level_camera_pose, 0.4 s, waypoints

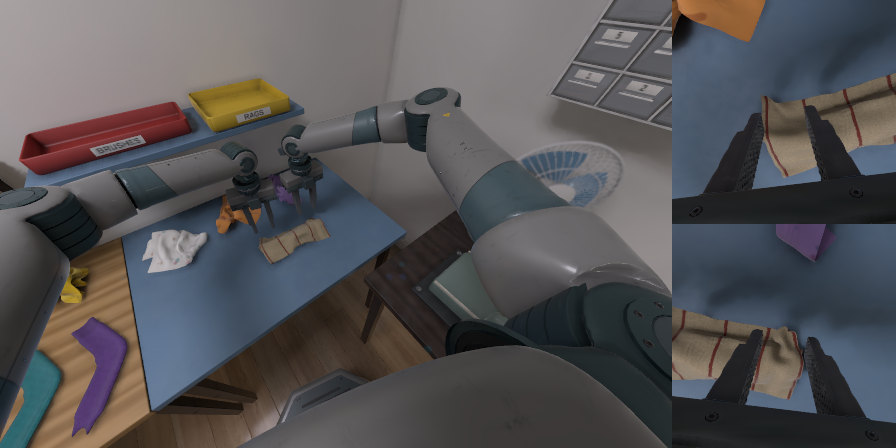R -106 579 574, -1 100 2, 81 -1 59, 47. L -242 579 486, 0 100 0, 91 0 41, 46. Base. Head -23 49. Camera 650, 0 76 65, 100 0 0
R473645393499600502581499559047 L440645371500600500591500541046 B500500500 E500500

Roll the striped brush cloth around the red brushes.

R473659393500600501582500557047 L439659371500600500590500544046
